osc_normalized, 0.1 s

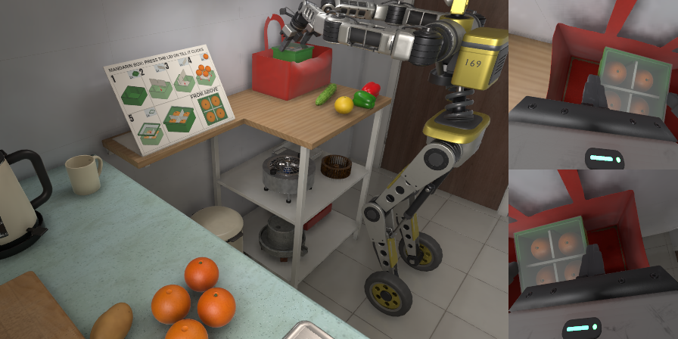R 702 -76 235, 57 -3 -82, -2 -100 2, 0. L 704 81 236, 57 2 -82, 1 -100 -2, 0. Base. Camera -357 1428 632, 58 -63 -51, -74 -67 0

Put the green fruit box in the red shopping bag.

[0.005, 0.002, -0.102, 0.000, 0.000, 0.000, 0.99, 0.008, 0.002, -0.108, 0.000, 0.000, 0.000, 1.00, 0.000, 0.000, 0.000]
